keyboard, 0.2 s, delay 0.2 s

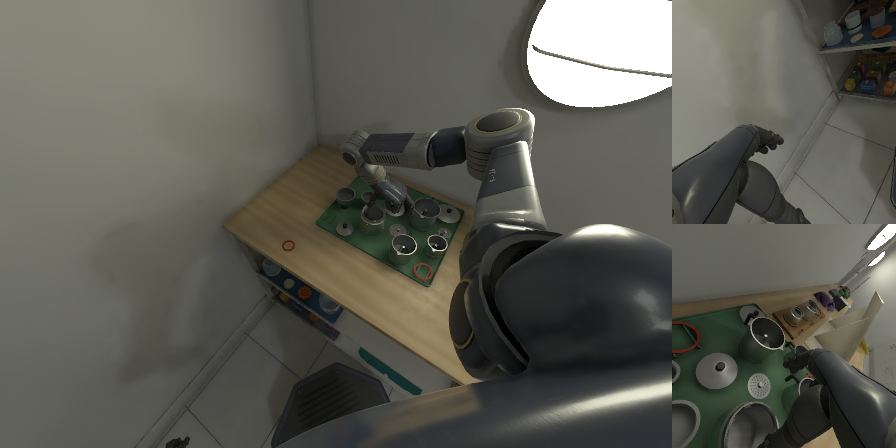R 165 572 497, 0 100 0, 97 0 -25, 96, tips 15 -12 123, 23 105 124, 7 105 126, -10 40 66, -21 39 60. L -375 860 -126, 0 100 0, 50 0 -87, 96, tips 15 12 123, 21 -106 124, 4 -106 125, -13 -107 122, -28 -104 102. Base. Camera 1493, 0 80 60, 100 0 0

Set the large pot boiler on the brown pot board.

R> a5 f2 q1
